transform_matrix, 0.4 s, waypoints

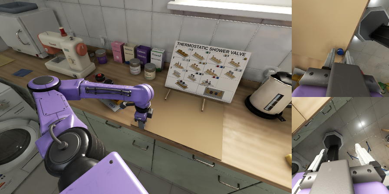R 354 -235 268, 0 0 -100, 0 -100 0, 94. L 344 341 33, 0 0 -100, -85 -52 0, 34. Base. Head 47 46. Camera 105 59 604, 47 51 -72, 74 -68 0
right matrix: 1.000 0.001 0.002 0.354 0.001 -1.000 0.001 -0.235 0.002 -0.001 -1.000 0.268; gripper: 0.094
left matrix: 0.519 -0.855 -0.004 0.344 -0.855 -0.519 0.001 0.341 -0.003 0.003 -1.000 0.033; gripper: 0.034
base: 0.000 0.000 0.000
head: 0.826 0.798

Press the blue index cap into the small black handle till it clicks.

left matrix: 0.520 -0.854 -0.002 0.344 -0.854 -0.520 0.000 0.341 -0.001 0.002 -1.000 0.024
base: 0.000 0.000 -0.001
